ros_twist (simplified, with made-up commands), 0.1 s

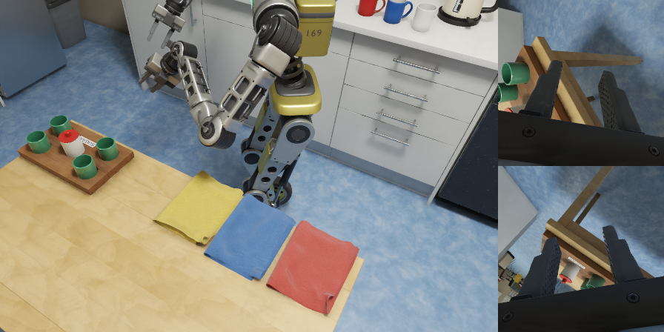R 454 -194 979, 54 34 -77, -82 0 -57, 44. L 461 33 944, 69 -23 -69, -71 0 -71, 39. Base. Camera 172 1134 1691, -4 -69 -72, -100 4 1

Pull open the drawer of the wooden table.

right_twist: {linear: {x: 0.000, y: 0.005, z: -0.001}, angular: {x: 0.00, y: 0.00, z: 0.00}}
right_gripper: {position: 0.044}
left_twist: {linear: {x: 0.000, y: 0.010, z: 0.001}, angular: {x: 0.00, y: 0.00, z: 0.05}}
left_gripper: {position: 0.039}
cmd_vel: {linear: {x: -0.007, y: -0.001}, angular: {z: -0.04}}
